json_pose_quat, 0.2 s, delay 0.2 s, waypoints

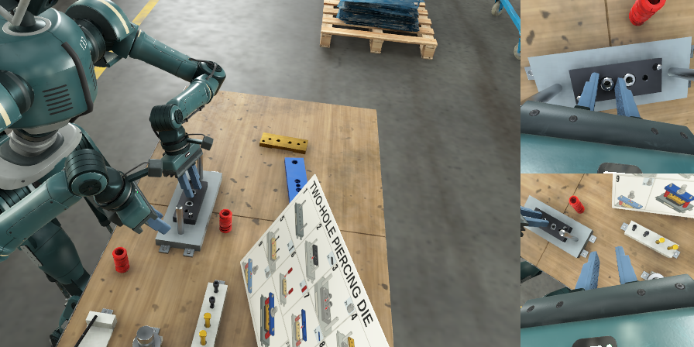R 485 -231 215, 31 44 -84, 82 -58 0, 26. L 416 27 58, 32 -4 -95, -11 -99 0, 27. Base. Camera 876 -784 925, -24 71 -66, 93 37 6
{"right": {"position": [0.485, -0.231, 0.215], "rotation": [0.128, -0.852, -0.441, -0.250], "gripper": 0.026}, "left": {"position": [0.416, 0.027, 0.058], "rotation": [0.010, 0.985, -0.052, 0.162], "gripper": 0.027}, "base": [0.000, 0.000, 0.000]}

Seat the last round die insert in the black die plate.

{"right": {"rotation": [0.126, -0.853, -0.441, -0.249]}, "left": {"position": [0.416, 0.028, 0.065], "rotation": [0.000, 0.999, -0.053, 0.002]}}
